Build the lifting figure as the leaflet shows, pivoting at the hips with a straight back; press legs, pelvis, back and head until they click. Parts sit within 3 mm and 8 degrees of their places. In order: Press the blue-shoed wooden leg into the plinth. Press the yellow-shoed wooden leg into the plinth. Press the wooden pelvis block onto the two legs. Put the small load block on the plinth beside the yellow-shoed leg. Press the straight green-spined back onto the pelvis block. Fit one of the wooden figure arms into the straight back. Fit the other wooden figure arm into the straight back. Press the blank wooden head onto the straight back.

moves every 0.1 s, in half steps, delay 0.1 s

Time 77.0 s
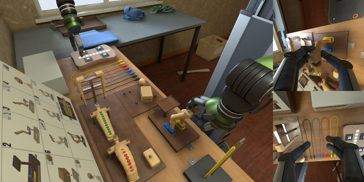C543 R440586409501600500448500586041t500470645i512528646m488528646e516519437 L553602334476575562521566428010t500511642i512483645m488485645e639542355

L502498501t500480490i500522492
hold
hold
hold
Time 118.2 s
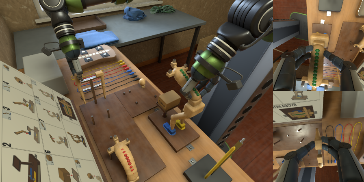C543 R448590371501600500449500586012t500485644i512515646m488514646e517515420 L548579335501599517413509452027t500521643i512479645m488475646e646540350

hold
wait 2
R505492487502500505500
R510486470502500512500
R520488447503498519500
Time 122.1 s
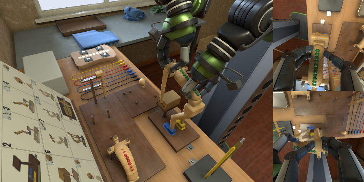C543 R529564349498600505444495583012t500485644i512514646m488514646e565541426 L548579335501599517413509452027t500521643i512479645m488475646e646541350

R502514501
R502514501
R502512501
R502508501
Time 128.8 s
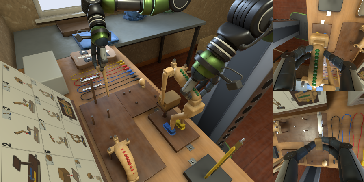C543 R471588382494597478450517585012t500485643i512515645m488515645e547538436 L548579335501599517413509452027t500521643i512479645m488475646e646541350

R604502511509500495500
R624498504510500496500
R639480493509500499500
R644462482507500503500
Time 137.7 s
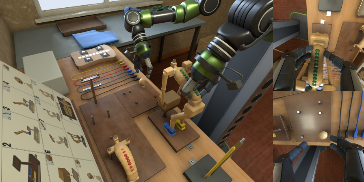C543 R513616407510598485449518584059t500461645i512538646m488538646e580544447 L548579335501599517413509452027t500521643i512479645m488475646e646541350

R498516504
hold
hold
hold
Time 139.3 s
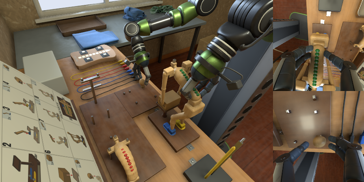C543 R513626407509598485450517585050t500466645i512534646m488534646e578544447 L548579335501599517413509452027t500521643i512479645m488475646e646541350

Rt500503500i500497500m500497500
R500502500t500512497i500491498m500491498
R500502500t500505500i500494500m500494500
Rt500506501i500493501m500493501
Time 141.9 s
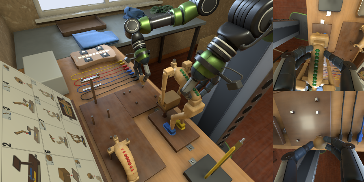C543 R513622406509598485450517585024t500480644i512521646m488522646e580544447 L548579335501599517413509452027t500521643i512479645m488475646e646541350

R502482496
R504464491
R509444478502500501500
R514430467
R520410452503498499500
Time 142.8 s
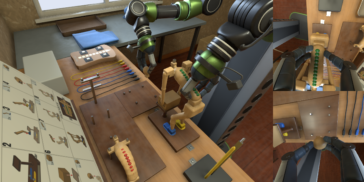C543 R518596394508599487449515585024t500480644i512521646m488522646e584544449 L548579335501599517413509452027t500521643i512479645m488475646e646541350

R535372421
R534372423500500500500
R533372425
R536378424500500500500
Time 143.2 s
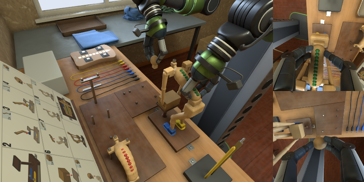C543 R524574380507599489449514585024t500480644i512521646m488522646e579544447 L548579335501599517413509452027t500521643i512479645m488475646e646541350

R537388422
R540410425
R537436431
R531468441
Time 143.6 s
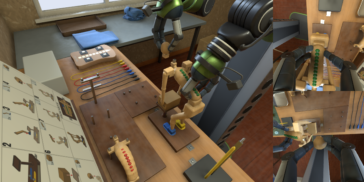C543 R530556367507599489449513585024t500480644i512521646m488522646e571543440 L548579335501599517413509452027t500521643i512479645m488475646e646541350

R523492455
R514502476
hold
hold
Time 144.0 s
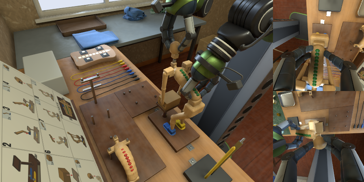C543 R534553360507599489449513585024t500480644i512521646m488522646e570543437 L548579335501599517413509452027t500521643i512479645m488475646e646541350

hold
R500500500
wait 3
R502500501500502500500
hold
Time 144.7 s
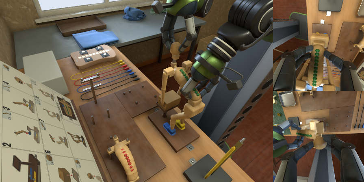C543 R534553359508599488449514585024t500480644i512521646m488522646e570543437 L548579335501599517413509452027t500521643i512479645m488475646e646541350

hold
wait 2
R499500502
R499502502499500502500
R499504502t500525489i500478491m500476490
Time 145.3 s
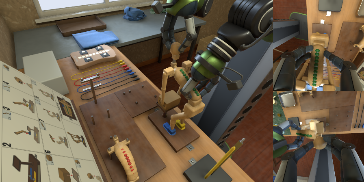C543 R534554359507599488450514585024t500480644i512521646m488522646e571543438 L548579335501599517413509452027t500521643i512479645m488475646e646541350

R500506500
R500510500
R502512501
R502512501
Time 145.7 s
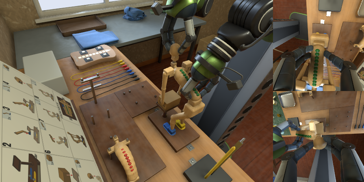C543 R534555359507599488450514585024t500480644i512521646m488522646e571543438 L548579335501599517413509452027t500521643i512479645m488475646e646541350

R502512501
R500512500
R500512500
R502512501
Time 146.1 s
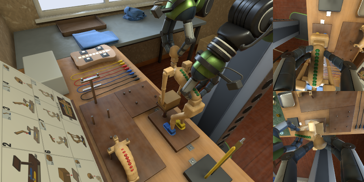C543 R534557359507599488450514585024t500480644i512521646m488522646e572543439 L548579335501599517413509452027t500521643i512479645m488475646e646541350

R502512501
R502510501
R502510501
R502510501
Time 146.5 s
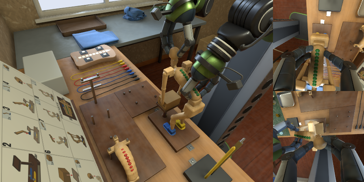C543 R534558359507599488450514585024t500480644i512521646m488522646e572543439 L548579335501599517413509452027t500521643i512479645m488475646e646541350

R502512501
R500500500
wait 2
R502500501
hold
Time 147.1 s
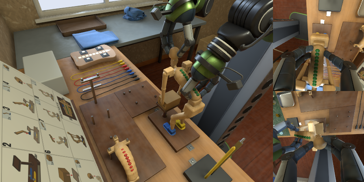C543 R534558359507599488450514585024t500480644i512521646m488522646e572543439 L548579335501599517413509452027t500521643i512479645m488475646e646541350

hold
R502498501
R502496501
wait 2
R500500500
R500502500t500519493i500483494m500482494 Lt500482494i500514496m500520493
Rt500507498i500494498m500494498 L502508501t500494498i500505499m500507498
R502500501t500499500i500501500m500501500 Lt500501500i500499500m500499500
Rt500498500i500502500m500502500 L502506501t500502500i500498500m500498500
R502496501t500497500i500503500m500503500 L502502501t500503500i500497500m500497500
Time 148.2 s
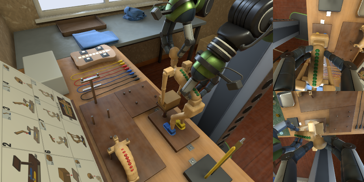C543 R534558359507599488450514585028t500478644i512523646m488524646e572543439 L548580335501599517413509452031t500523643i512478645m488473646e646541350

R500478504t500496500i500504500m500503500 L503488499t500503500i500496500m500496500
R496456505t500486501i500514500m500512500 L502470496t500513501i500487501m500490500
R483430504496502500500t500486501i500515500m500513500 L498448488i500487501m500492500
R468414500491506501500t500489501i500511500m500510500 L494434482501500498500t500510501
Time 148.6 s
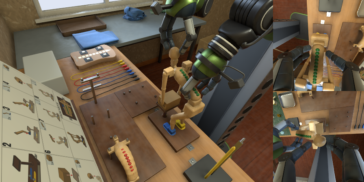C543 R533551360507599487450514585049t500467645i512534646m488533646e570543437 L548576334501599517413509452050t500533644i512467646m488465646e644541350

R456406497487508499500t500494500i500504500 L490422472502498494500t500504501
R450408495487508501500t500497500 L486414466504498495500t500502501i500499501
R457422493489506500500 L490414468
R469440496 L495424474500498500500
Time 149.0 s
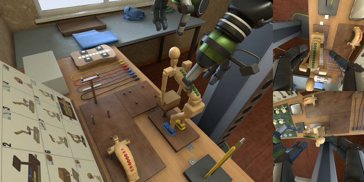C543 R525537359506598480453520586059t500461645i512538646m488538646e563541432 L546563329503598519414512451057t500538645i512463646m488463646e637543349

R485462500497502501500 L502438484498498504500
L506452490
L506470496498500504500
hold
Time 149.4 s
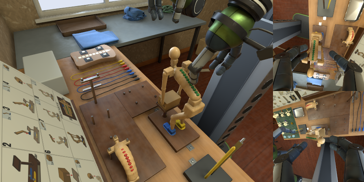C543 R522531358505597478454522586059t500461645i512538646m488538646e558539428 L546552326501598518414510450058t500538645i512463647m488463646e629543348

hold
R500500500
L500500500
hold
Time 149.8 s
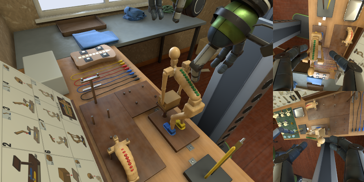C543 R522531358505598478454522586059t500461645i512538646m488538646e558539428 L546552326500598518414509450057t500538645i512463647m488463646e629544348

hold
hold
R506498502 L503500503
hold
hold
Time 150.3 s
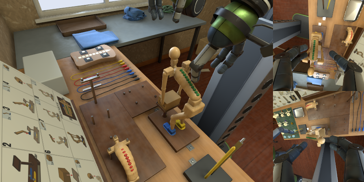C543 R522531358505598478454522586059t500461645i512538646m488538646e558539428 L546552326500598518414509450057t500538645i512463647m488463646e629544348

hold
R501500503
hold
hold
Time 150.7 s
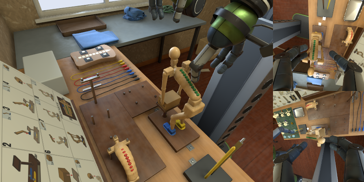C543 R523531358505598478454522586059t500461645i512538646m488538646e558540428 L546552326500598518414509450057t500538645i512463647m488463646e629543348

hold
hold
hold
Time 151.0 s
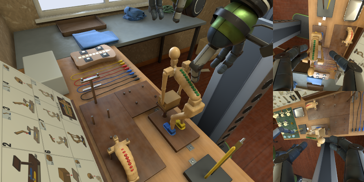C543 R522531358505598478454522586059t500461645i512538646m488538646e558540428 L546552326500598518414509450057t500538645i512463647m488463646e629543348

hold
hold
hold
hold
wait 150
done
